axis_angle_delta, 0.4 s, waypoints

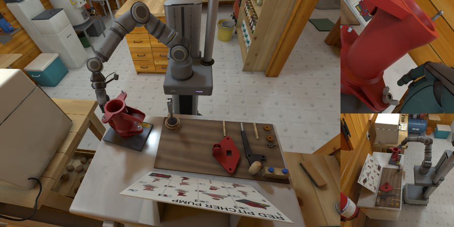R 413 -330 136, 4 1 -100, 98 18 4, 51, tips 13 -4 105, 13 83 105, 5 36 62. Base. Camera 879 89 722, -61 -15 -78, -13 99 -9

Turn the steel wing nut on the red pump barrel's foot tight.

position: -1.8 -0.6 -0.3; rotation: 0.12 -0.28 -0.95 2.1; gripper: 5.1; thumb: 0.0 0.0 0.0; index: -0.1 0.0 0.1; middle: 0.0 0.0 0.0
base: 0.0 0.0 0.0
